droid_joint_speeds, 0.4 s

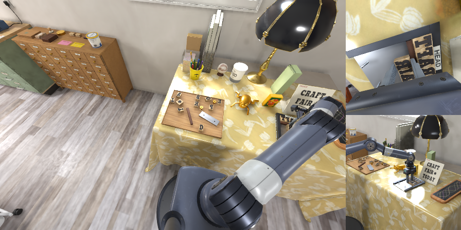R joints 40 82 22 0 75 -124, 578 -439 37, 1 0 -100, 99 -11 1, 41. Torso joints 498. Base. Camera 10 171 751, 54 15 -83, 26 -96 0

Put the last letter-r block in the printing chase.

[0.00, 0.05, -0.09, 0.00, 0.04, 0.00, 0.68, 0.000, 0.000, 0.000, 0.000]
